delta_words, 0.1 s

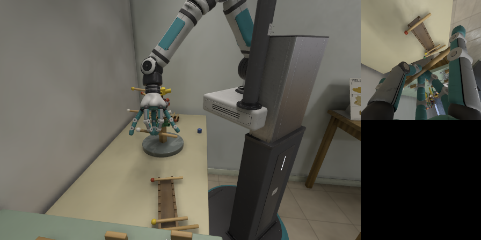R -102 318 598, 4 89 -46, 15 -46 -88, 6, tips 0 -10 146, 96 -31 142, 6 10 146, -6 10 146, -90 -29 145. Base. Camera 576, 0 41 91, 100 0 0

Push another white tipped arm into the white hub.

R left 11 up 44 away 44 tipnear 2 cw 2 tipleft 1 open 14t500530476i504499497m485474478r516476479l500500500 B500500500
